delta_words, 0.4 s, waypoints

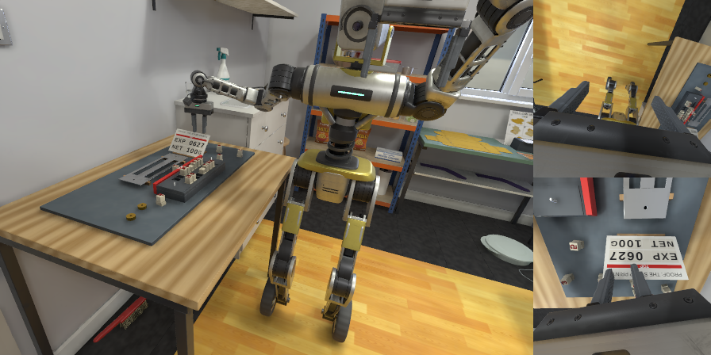R -257 364 1171, 0 100 0, -99 0 11, 30. L 230 27 495, 0 100 0, -95 0 31, 110. Base. Camera 491, 4 43 90, 100 -9 0

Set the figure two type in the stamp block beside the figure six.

R left 3 down 48 away 128 ccw 5 L right 0 B500500500
